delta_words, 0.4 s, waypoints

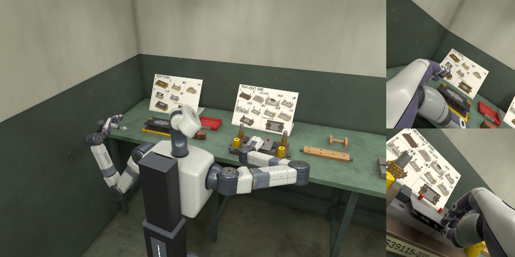R 363 988 1492, 43 70 56, 34 -71 62, 0, tips 15 32 125, 24 47 124, 6 48 123, -10 43 56, -22 42 51. L -426 820 1519, 84 23 50, 43 28 -86, 96, tips 15 12 123, 21 -106 124, 4 -106 125, -13 -107 122, -28 -104 102. Base. Camera 1075, -1 50 87, 100 3 0

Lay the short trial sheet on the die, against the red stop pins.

R right 1 down 6 away 2 tipnear 1 close 1t501527489i498496498m499488493r500499501l500500500 L away 1 B500500500
